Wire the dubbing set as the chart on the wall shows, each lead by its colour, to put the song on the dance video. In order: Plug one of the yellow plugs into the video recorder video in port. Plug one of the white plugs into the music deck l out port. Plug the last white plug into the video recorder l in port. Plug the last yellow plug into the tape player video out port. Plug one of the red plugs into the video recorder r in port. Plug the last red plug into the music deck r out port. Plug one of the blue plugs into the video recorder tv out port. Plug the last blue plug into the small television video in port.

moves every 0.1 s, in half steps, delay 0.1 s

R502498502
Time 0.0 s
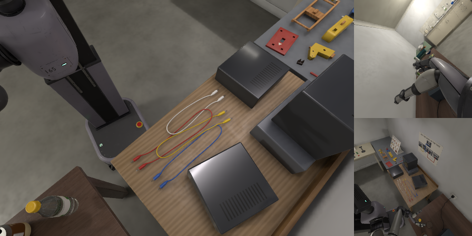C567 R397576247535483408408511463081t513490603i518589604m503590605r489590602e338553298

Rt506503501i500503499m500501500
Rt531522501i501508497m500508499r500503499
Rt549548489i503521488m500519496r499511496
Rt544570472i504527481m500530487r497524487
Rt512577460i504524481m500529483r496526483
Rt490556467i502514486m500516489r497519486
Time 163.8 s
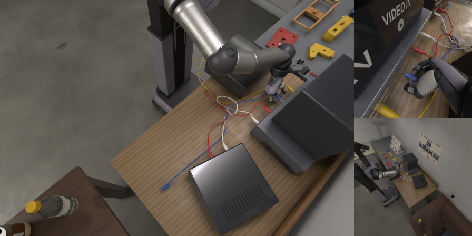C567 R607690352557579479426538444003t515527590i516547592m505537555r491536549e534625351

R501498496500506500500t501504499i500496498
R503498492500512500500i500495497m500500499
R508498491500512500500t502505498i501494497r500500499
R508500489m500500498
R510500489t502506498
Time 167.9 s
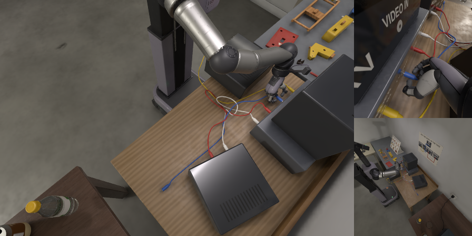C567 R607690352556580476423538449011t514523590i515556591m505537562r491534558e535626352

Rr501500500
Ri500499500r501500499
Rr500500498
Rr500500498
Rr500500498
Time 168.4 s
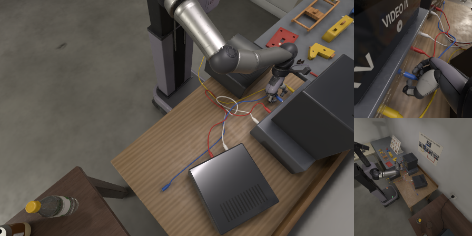C567 R607690352556580476423538449011t514523590i515556591m505537562r492534558e535626352

hold
Rr500500499
R498504502500496502500
R498506502500494502500t500504501i500496501
R498506500500494502500
R500504500500496500500t500504500i500495500
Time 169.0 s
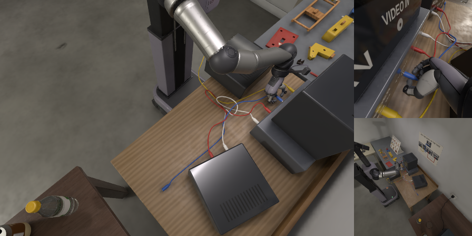C567 R607690352555580477424537447007t514525591i515553592m505537562r492534556e535626352

Rt500503500i501494500
Ri501494500
Rt500497500i501495500
Rt500501499i500497498
Rt501508496i502491495m500500498r500500498
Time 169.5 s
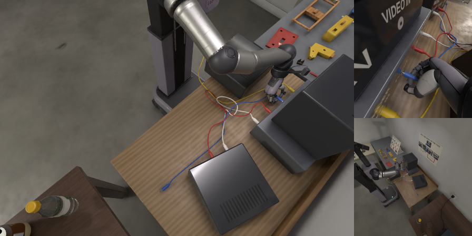C567 R607691352556580478424538446004t514526591i516548592m505537562r492534556e534626352

Rt501514494i502488492m500500497
Rt502514493i503487492r500500497
Rm500500497
Rr500500498
Rt501509496i502491495m500500497r500500498
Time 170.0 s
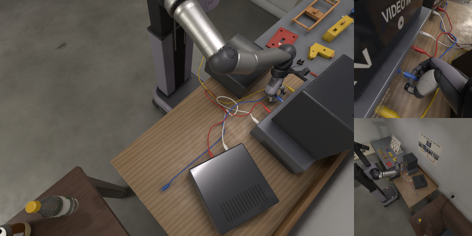C567 R607691352556580478425538446001t515528590i516546591m505537558r492534552e534626352

Rt500506498i501494497r500500498
Rm500500498r500500498
Rm500500498r500500498
Rt501507497i501493497m500500498r500500498
R500498500
R502496498m500501498r500501498
R503496496
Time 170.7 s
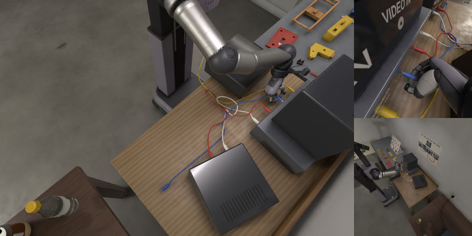C567 R607691351556580478425538446002t514528590i515547592m505537554r492534549e534626352

R505496495
R505498495t502508496i502491495r499501499
Rt502510496i502490495
Rt502511495i502489493r500501499
Rt502512495i502488493
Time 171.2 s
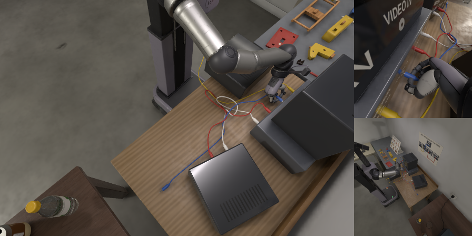C567 R607691351556580478425538446002t514528590i517547592m505538553r491535547e534626352

Rt502513494i501487492
Rt503514493i502486491
R505498497
Rt503515492i503485490
R505498495t503516492i503484490
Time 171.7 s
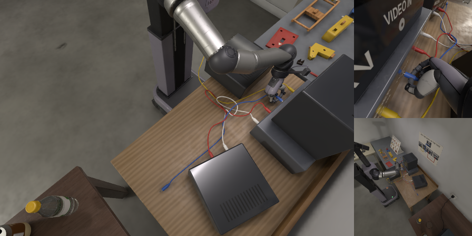C567 R607691351556580478425538446001t513528590i516546592m505538553r492536547e534626352

R507500493t503516491
R513500484
R518498479i503484489
R520498479
R517498481
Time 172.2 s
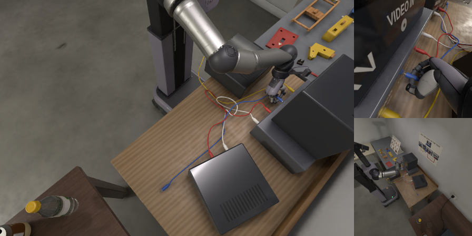C567 R608691350556580478424538446001t511529589i516547591m505538553r492536547e535626352

hold
hold
hold
R502498498
R495498507
R494498509
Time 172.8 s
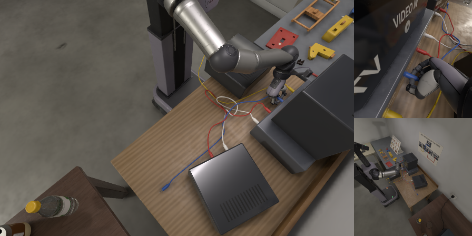C567 R608691350556580478424538446001t511529589i516546591m505538553r492536547e535625352

hold
Rt504515493i503485491
Rt503510496i502489495
Rt502508497i501491496
Rt503510496i502489494
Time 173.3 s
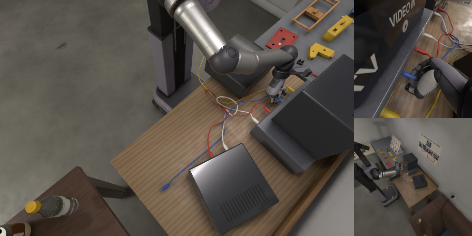C567 R608690350556580477424538446002t513528590i515547592m505538553r492536546e535625352

Rt503512494i503488492
R500500502t502511495i502490493m500500501r500500501
Rt501504498i500498496m500499504r500499504
R500498500t501497500i499507499m500498507r500499506
Rt501494501i498510500m500499506r500499506
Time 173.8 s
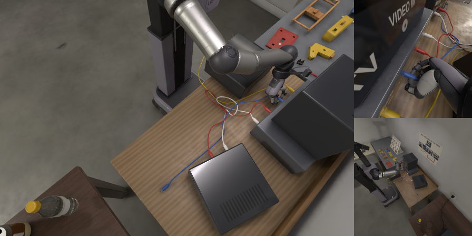C567 R608691350556580478425538446003t514528590i516549591m505537556r492535550e535625352

R493486503t501500500i499503500m500500505r500499506
R482468511t501502500m500500504r500499506
R468452511t501501499i500498499r500499503
R455448505500500502500t501506497i501493497m499500500r500500499e460480469
R437446490t500501499i500498499m500501500r500500499
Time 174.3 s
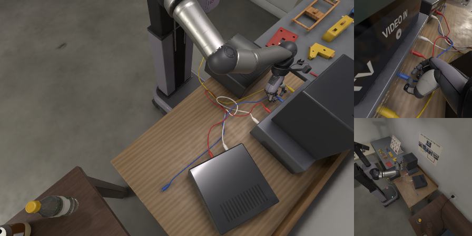C567 R604685351556580478425538446004t515527589i515551591m505536562r492534556e531623349

R413444472499498504500t500507498i501494498m500500498r500500498
R396440457497498506500t501511496i502491496m500500497r500500497
R385438449497498508500t500499501i500500501m500500501r499500500
R380438444497498508500t500496503i499504503r500500501e381462458
R380438442499498508500t499494503
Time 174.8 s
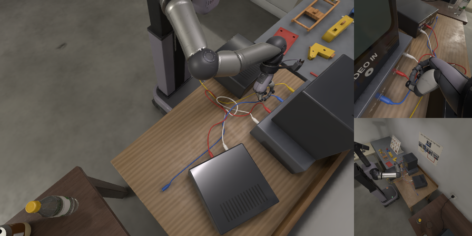C567 R581672342553582477424534444000t515531590i516548591m505537562r492534555e512615339

R378438441499498508500
R378436441497498506500
R378438443497498506500
R380438444497498508500
R380438444497498508500
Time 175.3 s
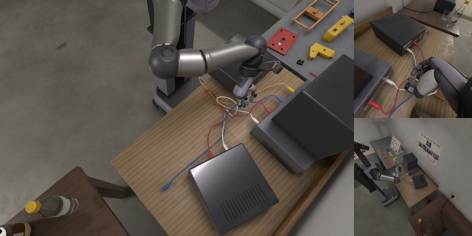C567 R559661331550583477424530443002t515529590i515550592m505537562r492534555e485607337

R380438442499498508500
R380440442499498508500
R380438442497498508500
R380438444497498506500
R380438444497496506500
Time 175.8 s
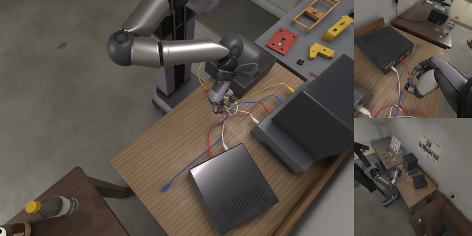C567 R535649319547585477423526441002t515529590i515550592m505537562r492534555e458603347

R380440442497496506500
R380440442497498508500
R380440440497498508500
R382444440497498508500e440508567
R395462438497498508500e454504555
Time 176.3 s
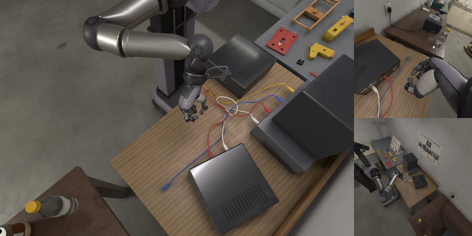C567 R510637307544587476424522439002t515529590i515550592m505537562r492534555e441606362

R411490435497498508500
R437528429494498509500
R462566423492496509500
R481596420490496509500
R491612419490496509500
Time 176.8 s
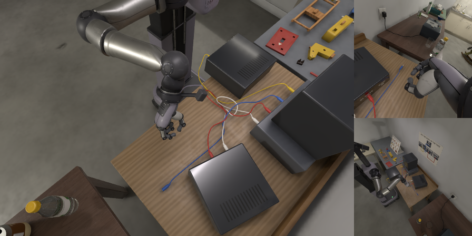C567 R497643292540588474424516437002t515529590i515550592m505537562r492534555e438606366

R495618418489496508500
R497622418489496508500
R497624418488496510500
R499624419488496510500
R500614423490496509500
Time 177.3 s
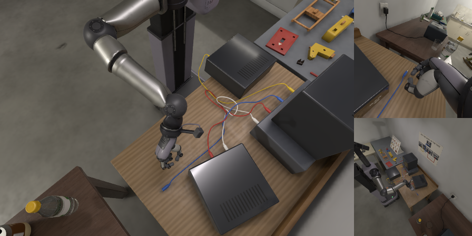C567 R495667275535588469425507434002t515529590i515550592m505537562r492534555e447606356

R501600433491496507500
R501580445493498505500
R501562460493498505500
R500542474
R500524486
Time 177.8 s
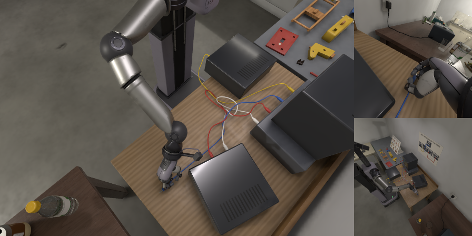C567 R495684264532588466426501432002t515529590i515550592m505537562r492534555e458609347

hold
hold
hold
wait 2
R502510502
R501524504
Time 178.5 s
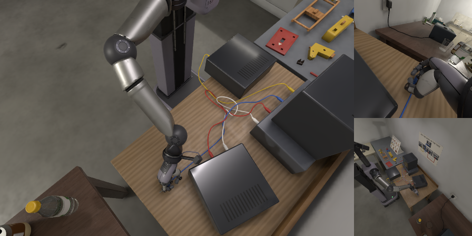C567 R495685263532588466426500432002t515529590i515550592m505537562r492534555e459609347

R501540504
R499548504
R499546504
R499540504
R500528502
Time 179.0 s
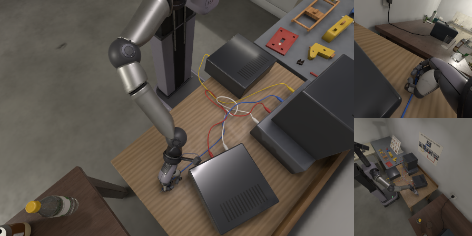C567 R495693264532588466426500432002t515529590i515550592m505537562r492534555e463611345

R500520502
R494510509
R489506520
R476506535
R464506549
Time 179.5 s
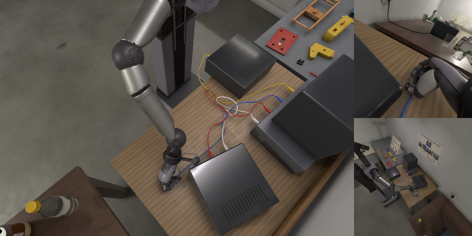C567 R494696265532588465426500432002t515529590i515550592m505537562r492534555e462612345

R455504562
R451502567i499501500
R456502560
R466500547t500497500i498505500
R479486529t500493501i498509500
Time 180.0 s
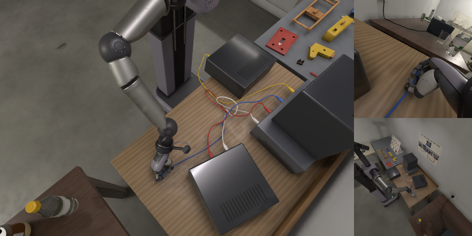C567 R486696276532588465427499432002t514528590i515550591m505537562r492534555e452609352

R491466515t500494501i498510500
R499438504t500496500i498508500
R502418500i500501500
R502432502i500498500
hold
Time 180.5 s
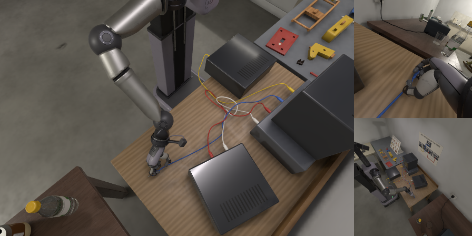C567 R484687278532588465426500432013t514522591i514559591m505537562r492534555e445607357

Ri500498500
hold
hold
hold
hold
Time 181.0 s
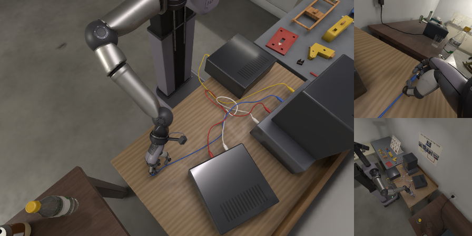C567 R484684278532588466426500432012t514522591i514557591m505537562r492534555e445607358

R500496502498508500500
R500494502496518499500
R499492504494524497500
R497490504492528497500
R495490505490534496500
R495488505488542496500
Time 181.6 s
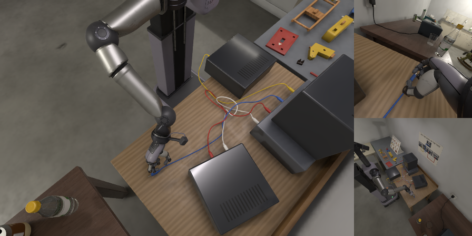C567 R483683279528587459418499443012t514522591i514557591m505537562r492534555e446607357

R495486505488548496500
R495486505487550496500
R495488505487550496500
R495492505488550496500
R495498503492550497500
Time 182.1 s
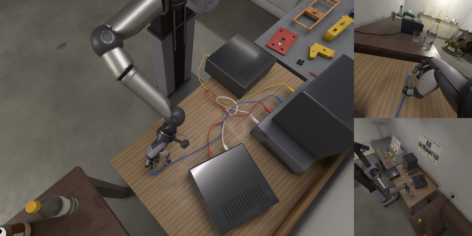C567 R481680279515582444404499472012t514522591i514557591m505537562r492534555e451608353

R495502503496552499500
R495508503498552500500e550514470
R495510503500552502500
R495514503502552500500
R497514504502550500500
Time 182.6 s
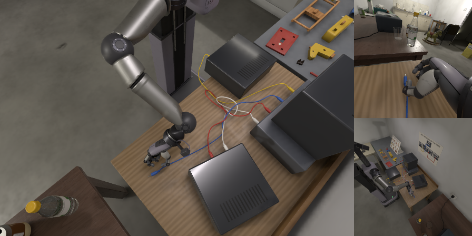C567 R479682279495580441400499507012t514522591i514557591m505537562r492534555e460610346

R498512502502546500500
R498510502502540500500
R498508502502530502500
R500504502500522502500
R500502502500514500500
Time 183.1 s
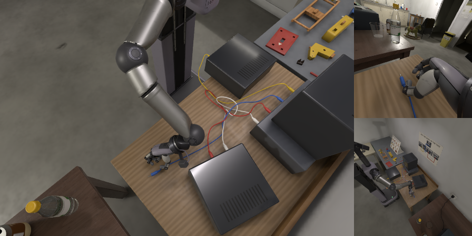C567 R478684279478581446406498535012t514522591i514557591m505537562r492534555e468612342

hold
hold
hold
hold
R495514491t500497500i500503500
R489530480500498502500t499495500i499504500
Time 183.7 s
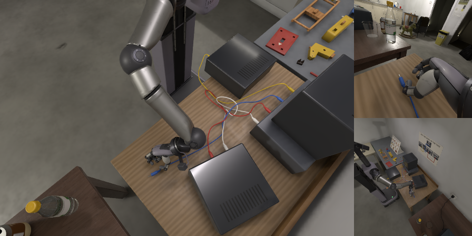C567 R478685279476581447408499540012t514522591i514557591m505537562r492534555e470613342

R486544475i499504500
R488548476
R491544482
R495536491i500501500
R499526496
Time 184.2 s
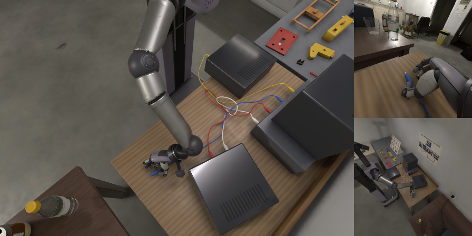C567 R476693275475581447408498539019t514517591i514561592m505537562r492534555e476617340

R498518500
R500510500
hold
hold
hold
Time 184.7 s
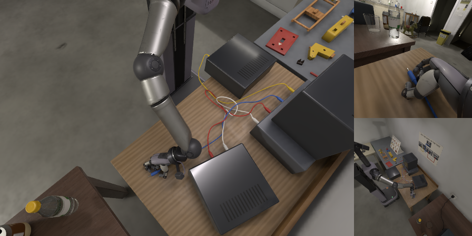C567 R475696274476581446408498539020t514517590i514562592m505537562r492534555e477619340

Rt500504500i500496500
Rt501505500i501495500
R500500502i501495500
Rt500503500i501495500
Ri501495500
Rt499501500i500495500
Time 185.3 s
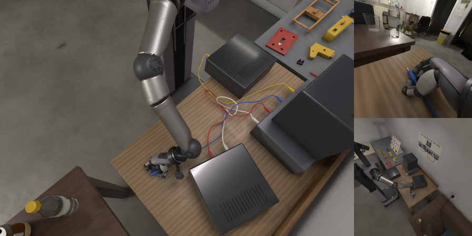C567 R475697274476581446408498539011t515522590i515555592m505537562r492534555e477619340

Rt499502500i500495500
Rt500503500i500495500
Rt500504500i501495500
Rt500504500i501495500
Rt499501499i500499499
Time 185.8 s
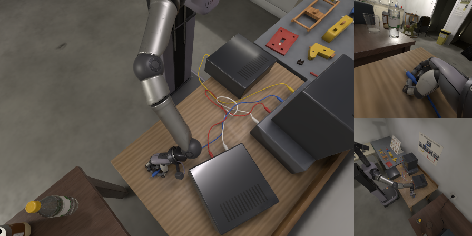C567 R475697274476581446408498539006t515525591i515549592m505537562r492534555e477619340

Rt500503498i501497497m500500499r500500499
Rt500505497i501495496m500500497r500500497
Rt500504499i500496498
Rt500504499i500495498m500500497
Rm500500497r500500498
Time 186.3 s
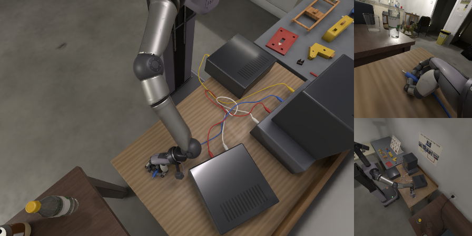C567 R475697274476581447408498539003t514526589i515548591m505537560r492534553e477619340

Ri501496499r500500498
Ri501496498m500500497r500500498
Rt501504499i501495498r500500498
Rt501503499i501496498m500500498r500500498
Rt500502500i500497499m500501498r500501498
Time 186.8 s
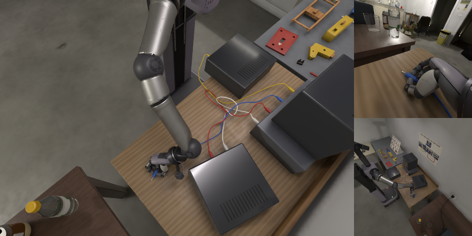C567 R475697274476581446408498539003t514527590i516547592m505537556r492534550e478619340

R504484503r500501499
R509458508i500497498m500501500
R527434519496496501500m500500501
R551422535489488504500t501504499i501496498
R577422551481482505500i501495498
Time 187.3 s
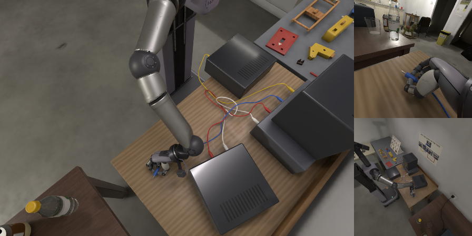C567 R479689276476580445407498537004t514526590i515547591m505538555r492535549e473615341

R597428563477478506500t501505498r500501500e479482505
R608436568475476506500t501506498i501494497m500500499
R616444572474474508500i501494497m500500498r500501499
R619452568479470507500t501507497i501493496
R621462564488464502500t501508497i501492496
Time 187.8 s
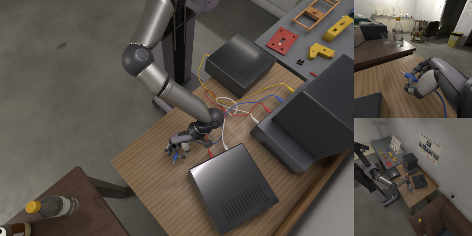C567 R500676289484569429402498521003t514527590i515547592m505538554r492536548e472612341

R615472555496462499500m500500499
R602482545502462498500t501506498i501494497r500500499
R578488533504470499500t502504499i501496498
R547494520t502503499m500500501r499500500
R522496512502492500500m500500502r500500501
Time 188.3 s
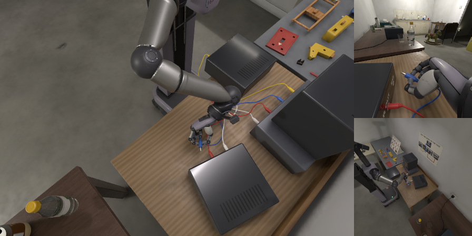C567 R520672297501569427400499498003t514527590i516547592m506538553r491536547e478611339

R507498505t501503499r500500502
hold
hold
B499501500
B495508502
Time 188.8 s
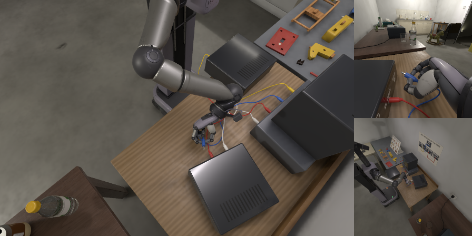C567 R520672297501569427400498497003t515527590i516547592m506538555r492536549e479611339

B488521505
B480534508
B476542510
B475542510
B479535509
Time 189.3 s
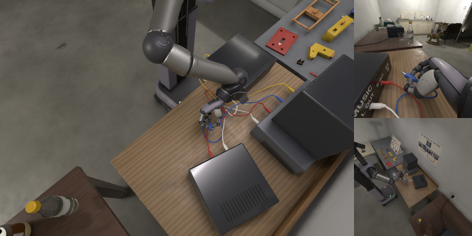C567 R531672320503569427400498494003t515527591i516547592m506538555r492536549e487611357

B487522506
hold
hold
hold
hold
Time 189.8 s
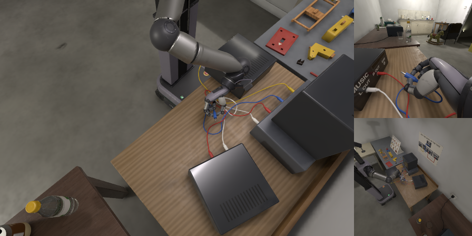C567 R532673323504569428400499493003t515527591i516547592m506538555r492536549e489611363

hold
hold
hold
hold
hold
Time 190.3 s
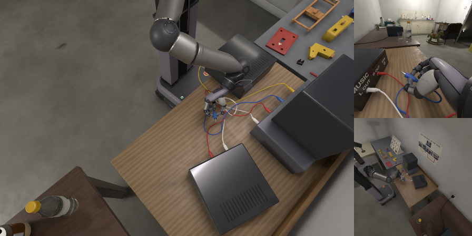C567 R532672323504569428400499493003t515527591i516547592m506538555r492536549e489611363

hold
R536494514498486500500
R572490528496470499500
R607486540494458497500
R620484546494452497500
R627484551498454498500
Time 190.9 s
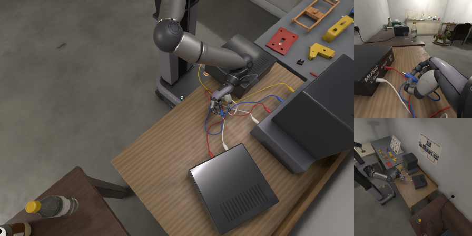C567 R546671328518567428403499475003t515527591i516547592m506538555r492536549e496611362

R629484556504458501500
R630484560508464503500e583504501
R631486564511466506500
R631488566511468506500
R629488566513470506500
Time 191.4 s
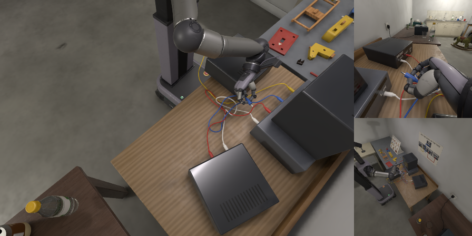C567 R570668338533570437412499452003t515527591i516547592m506538555r492536549e513611362

R616488560511472506500
R599490553511476506500
R576490541508482503500
R558492532506486503500
R535494520
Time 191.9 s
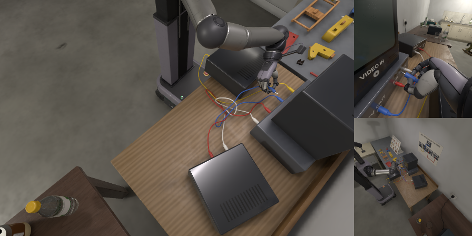C567 R591667349540576449421500438003t515527591i516547592m506538555r492536549e527610366

hold
hold
hold
hold
hold
R513500484507496505500
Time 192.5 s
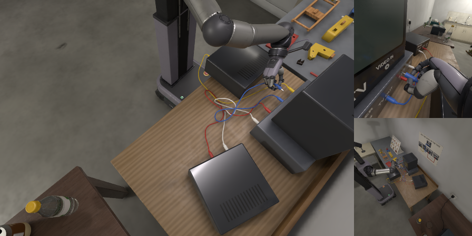C567 R595666351541577450423500436003t515527591i516547592m506538555r492536549e529610366

R524502467513494510500
R529502458514494510500
R526502464511494510500
R521500473507496505500
R515498482
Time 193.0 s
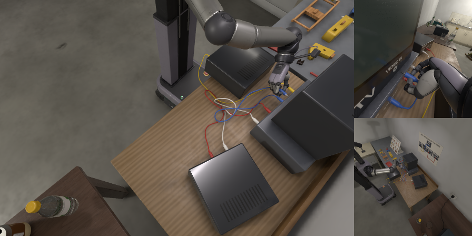C567 R599668344538583458425500433003t515527591i516547592m506538555r492536549e531609367

R510498489
hold
hold
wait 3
R502498500498498500500
R504496499
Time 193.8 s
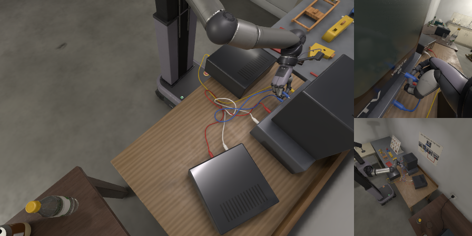C567 R600668342538583459426501433003t515527591i516547592m506538555r492536549e531609367

R504496499
R505496497e498508500
R505498497e500510500
R502498498496504497500e504510503
R502498500489508490500
